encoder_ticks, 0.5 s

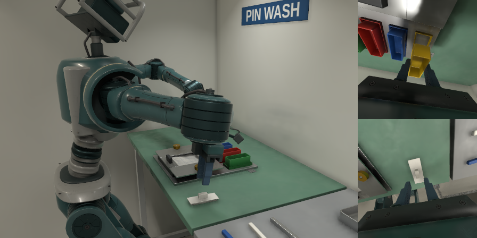R joints 98 74 -111 138 -89 83 67, 266 -262 77, -17 3 -99, -8 -100 -1, 34. L joints 92 31 -103 112 62 -75 -95, 482 87 87, 42 -1 -91, 2 100 0, 35. Torso joints 407. Base. Camera -78 -988 484, 34 90 -27, 93 -36 -4
3166,2895,785,3614,1036,2988,2807,34,3091,2406,881,3317,2749,1192,968,35,407,0,0,2048

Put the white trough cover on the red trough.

3125,2885,765,3596,989,2955,2804,34,3066,2402,867,3305,2719,1209,976,0,407,0,0,2048
